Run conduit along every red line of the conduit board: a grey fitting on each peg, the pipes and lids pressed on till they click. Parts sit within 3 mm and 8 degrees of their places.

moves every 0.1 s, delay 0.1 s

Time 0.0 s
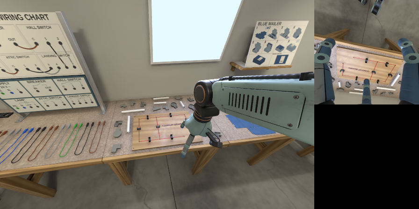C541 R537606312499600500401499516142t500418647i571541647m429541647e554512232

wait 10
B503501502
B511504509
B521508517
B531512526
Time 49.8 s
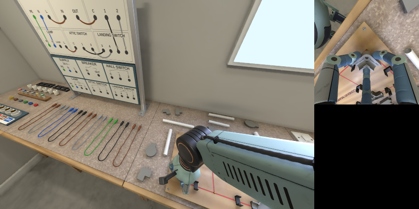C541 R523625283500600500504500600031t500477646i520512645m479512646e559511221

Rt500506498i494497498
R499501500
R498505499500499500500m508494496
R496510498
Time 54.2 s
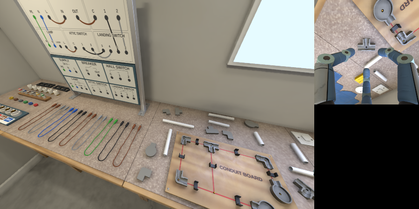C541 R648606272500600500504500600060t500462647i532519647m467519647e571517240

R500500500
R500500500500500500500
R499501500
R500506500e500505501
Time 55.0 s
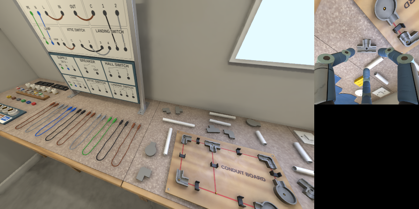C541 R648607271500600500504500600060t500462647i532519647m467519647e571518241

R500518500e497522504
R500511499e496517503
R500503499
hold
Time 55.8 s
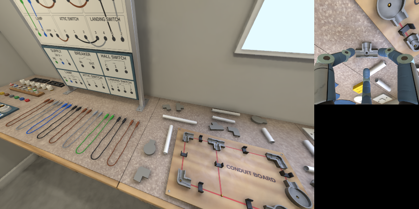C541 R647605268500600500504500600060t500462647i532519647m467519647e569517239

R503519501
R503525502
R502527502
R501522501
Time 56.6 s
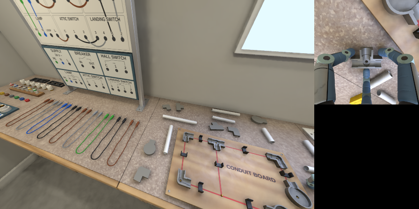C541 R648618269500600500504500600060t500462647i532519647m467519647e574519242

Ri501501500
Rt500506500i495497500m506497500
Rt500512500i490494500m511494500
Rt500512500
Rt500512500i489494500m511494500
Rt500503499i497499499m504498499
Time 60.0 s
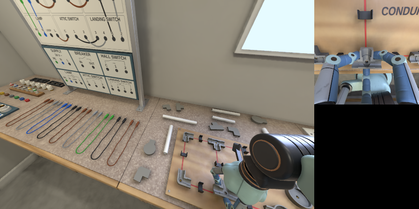C541 R556610270500600500567500426034t500477646i520511645m476513646e551513189

R497511498500499501500
R498511498
R499509499
R500508500
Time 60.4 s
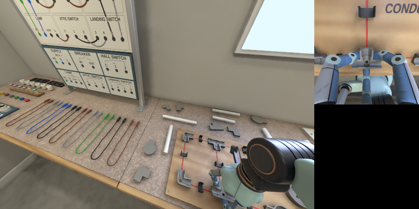C541 R555614269499600500568500426034t500477646i520511645m476513646e551513191

R500507500i489498497m514490494
R500504500
hold
hold
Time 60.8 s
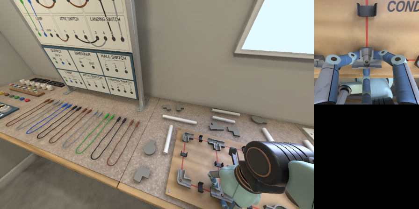C541 R555615269499600500568500426034t500477646i520512646m476513646e551513192

R500501500t500505498i494499498m508494497
R500499500t500501500i499500500m501499500
R500497500t500498500i502501500m498501500
R500495500t500496500i503502500m497502500
R500489500t500492500i507504500m495503500
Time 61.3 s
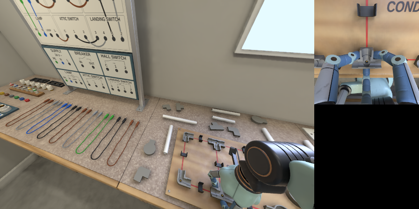C541 R555615269499600500568500426037t500475646i522512646m474514647e551513191

R499483502t500490500i508505500m494504500
R495483509500498500500t500494500m498502500
R489486518500496500500i503502501
R482491531500492500500t500500501
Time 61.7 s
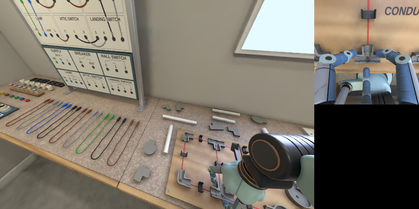C541 R553608272500600500569500428053t500466646i529517646m469518647e554513192

R476495541500489500500
R472498546500488500500
R471499546500488500500
R472500546501488500500
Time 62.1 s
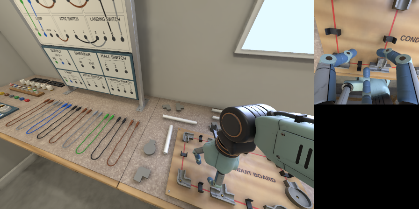C541 R542606289500600499580499440053t500466647i530517647m470517647e557511213

R472500547501488501500
R472500547500488501500
R472499547500488501500
R472499547501488500500
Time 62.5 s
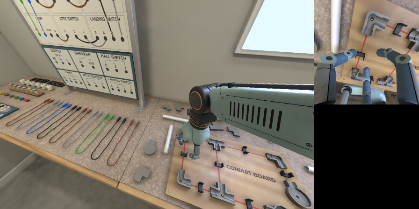C541 R530606310500600499589499455053t500466647i530517647m470517647e553513235

R473500544501488500500
R478500537501490501500
R484500527501493501500
R492500514
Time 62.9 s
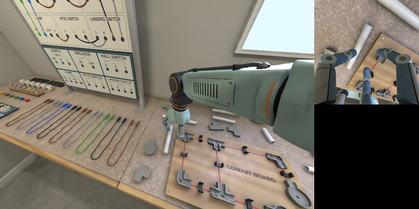C541 R519605327500600499595500470053t500466647i530517647m470517647e547519250

hold
hold
hold
R499509500500499500500t500501500i499499500
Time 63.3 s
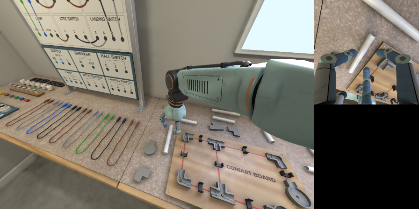C541 R518606329500600500596500472053t500466647i530517647m470517647e547519251

R499518499t500505499i494497498m505497499
R499524499t500502500i498499500m502499500
R500525499
R500520499
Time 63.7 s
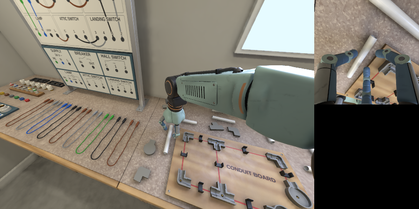C541 R517614329500600500596500473046t500469647i526515646m473516646e546520253

R500513500t500499500
R500507500
hold
hold
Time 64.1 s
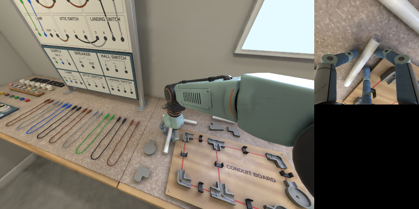C541 R517618329500600500596500473048t500468647i527516647m472516646e546521254

Rt500512500i490494500m510494500
hold
Rt500513500i489494500m510494500
Rt500506500i495497500m505497500
Rt500500499i495497500m500500499
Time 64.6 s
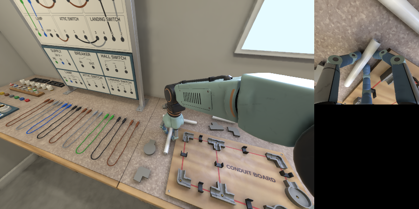C541 R517618329500600500596500473028t500479647i519512647m481511647e546521254

Rt500504498i496497498m504497498
Rt500508497i492495496m508495496
Rt500510496i491494495m510494496
R501496498m507494497
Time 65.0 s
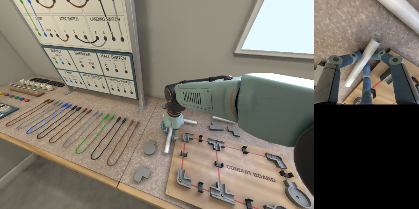C541 R517618329500600500596500473024t500479647i516511646m484511646e546521254

R502486496i496494497m503494498
R507478489i494494497m505495497
R516476477500501500500
R523480468500502500500
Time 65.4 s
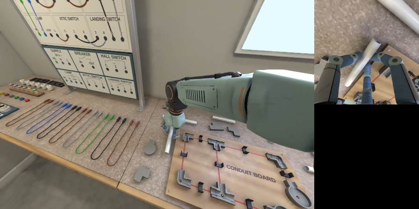C541 R520612325500600500596500473021t500479647i514511645m486511645e549517246

R526488463
R523495466499501500500
R519498473
R512499483500501499500
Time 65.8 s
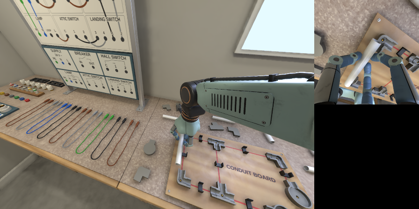C541 R530607311499600500595501470021t500479647i513511645m486511645e554513232

R505500493
hold
R500500501499500500500
hold
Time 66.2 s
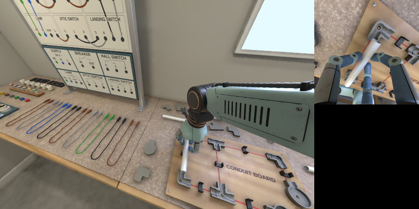C541 R532607308500600501595500470021t500479647i513511645m486511645e555512229

R500500500
R499503501
R499508502498500500500
R499512502
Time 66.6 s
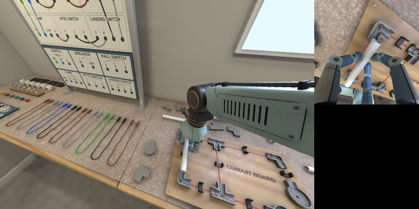C541 R532608308500600500595500470021t500479647i513511645m486511645e554513231

R499512501
R500511500
R500509500
R500507500
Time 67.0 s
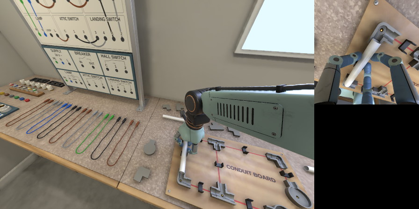C541 R532613308500600498595500470021t500479647i513511645m486511645e553513234

hold
hold
R500500500t500506498i497496498m503496499
R500499500t500502499i499499499m501499499
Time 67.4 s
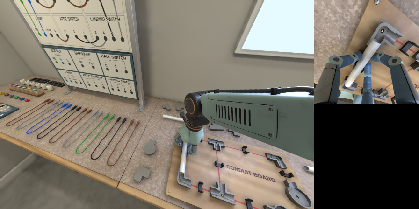C541 R532614308500600498595500470020t500480646i513511645m487511645e553513234

R500497500t500499500i501501500m499501500
R500493500t500497500i503501500m497502500
R500484500t500496500i504502500m496502500
R498478498
